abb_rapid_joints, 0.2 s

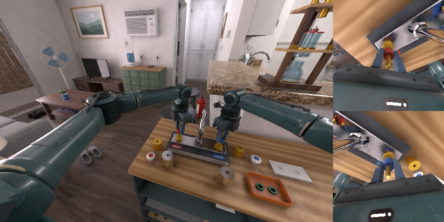R joints 90 15 -91 60 91 -89 0, 580 -88 105, 0 1 -100, 72 -70 -1, 27. L joints 90 18 -91 63 91 -89 0, 578 110 104, 0 0 -100, -70 -71 1, 27. Torso joints 323. Base. Camera 115 28 495, 81 27 -51, 32 -95 0
T_ROB_R: MoveAbsJ [90.0,14.9,-91.2,60.4,91.0,-88.5,-0.3], vmax, fine, tool0;
T_ROB_R: g_MoveTo 26.7;
T_ROB_L: MoveAbsJ [89.9,18.1,-91.1,62.6,90.8,-89.0,-0.1], vmax, fine, tool0;
T_ROB_L: g_MoveTo 26.7;
Set_torso [323.4];
Set_base [0.0,0.0,0.0];

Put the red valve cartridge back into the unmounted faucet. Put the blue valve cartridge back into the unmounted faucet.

T_ROB_R: MoveAbsJ [89.9,15.0,-91.2,60.4,90.9,-88.4,-0.3], vmax, fine, tool0;
T_ROB_R: g_MoveTo 0.0;
T_ROB_L: MoveAbsJ [89.8,18.3,-91.1,62.7,90.7,-88.9,-0.1], vmax, fine, tool0;
T_ROB_L: g_MoveTo 0.0;
Set_base [0.1,-0.1,0.0];
